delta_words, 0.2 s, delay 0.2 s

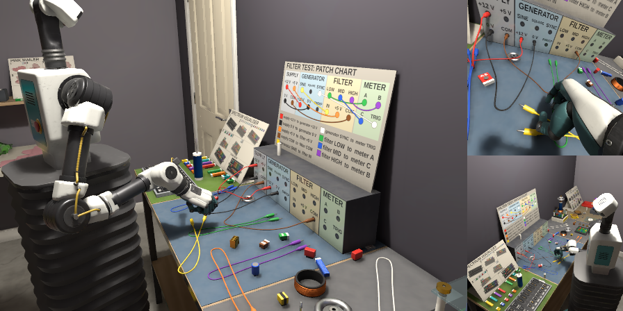R -129 590 1134, 0 95 31, 100 0 -1, 11, tips 18 29 107, 18 65 108, 6 43 74, -10 40 66, -21 39 60. Base. Camera 637, -1 32 95, 100 3 0

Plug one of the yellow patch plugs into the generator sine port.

R left 2 down 6 near 2 cw 3t500500500i500500500m500500500r500500499l500500500 B500500500
